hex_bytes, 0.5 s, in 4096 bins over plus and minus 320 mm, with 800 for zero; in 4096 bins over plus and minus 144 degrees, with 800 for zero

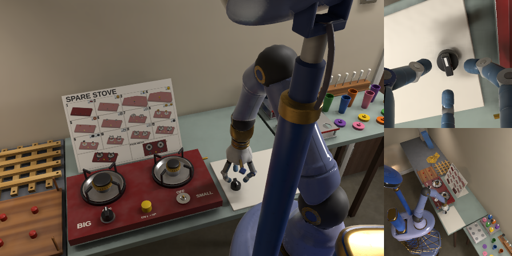R 152 878 820, 0 100 0, -87 0 50, 48, tips 0 -32 147, 28 16 147, -28 16 146. Base. Camera 948, -1 63 78, 100 1 0

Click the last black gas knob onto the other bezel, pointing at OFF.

7FD7FE8FA7FC8067FFB828008208007E47EE80181A7F3800800800800
